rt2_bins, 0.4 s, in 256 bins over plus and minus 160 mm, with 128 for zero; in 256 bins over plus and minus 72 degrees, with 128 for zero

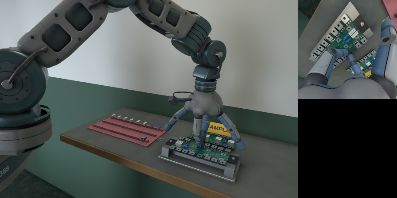R 657 153 55, 4 6 -100, 56 83 7, 2, tips 0 -10 157, 116 0 144, 0 11 158, -115 0 145. Base. Camera 455 -417 341, 6 96 -27, 100 -6 3

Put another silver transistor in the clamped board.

0 128 128 128 128 128 128 235 128 122 129 134 128 123 128 135 129 121 128 123 128 128 128
